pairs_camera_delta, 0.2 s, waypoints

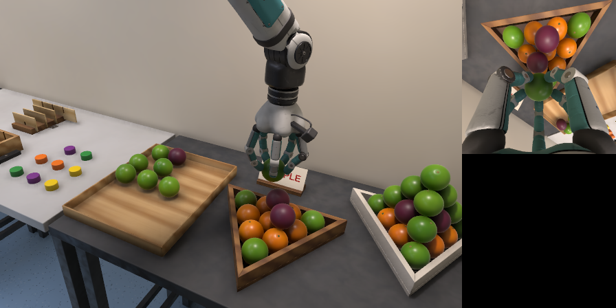R 96 23 762, -4 87 49, -88 -26 39, 45, tips 0 -30 146, 28 -9 146, 18 25 146, -19 25 146, -30 -10 146. Base. Camera 1404, 4 -87 -49

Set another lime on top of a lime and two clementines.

position x=+43 y=+21 z=-23 rotation rx=-0.1 ry=+1.7 rz=+1.0 grip=-14 thumb thumb_x=+0 thumb_y=+11 thumb_z=-4 index index_x=-14 index_y=+5 index_z=-6 middle middle_x=-8 middle_y=-13 middle_z=-7 ring ring_x=+9 ring_y=-12 ring_z=-6 little little_x=+15 little_y=+4 little_z=-6 | base forward=+0 left=+0 turn_left=+0.0
